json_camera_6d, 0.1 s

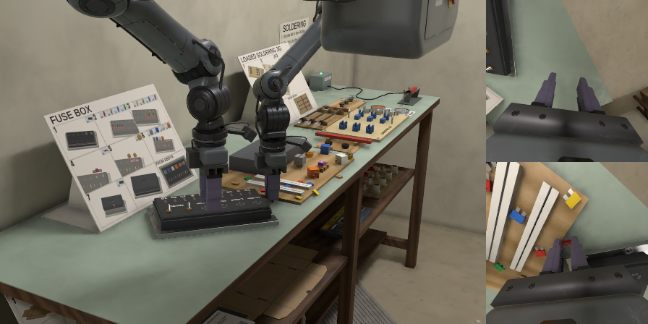R 76 84 1683, -1 95 32, 24 31 -92, 18. L -66 79 1295, -1 95 32, 30 31 -90, 41. Base. Camera 649, 1 -95 -33
{"right": {"position": [0.076, 0.084, 1.683], "rotation": [0.972, -0.068, 0.226, 0.235, 0.312, -0.921], "gripper": 0.018}, "left": {"position": [-0.066, 0.079, 1.295], "rotation": [0.954, -0.091, 0.284, 0.298, 0.311, -0.902], "gripper": 0.041}, "base": [0.000, 0.000, 0.000]}

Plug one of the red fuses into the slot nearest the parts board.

{"right": {"position": [0.076, 0.078, 1.680], "rotation": [0.972, -0.068, 0.225, 0.235, 0.312, -0.921], "gripper": 0.014}, "left": {"position": [-0.061, 0.080, 1.299], "rotation": [0.946, -0.137, 0.293, 0.323, 0.348, -0.880], "gripper": 0.041}, "base": [0.000, 0.000, 0.000]}
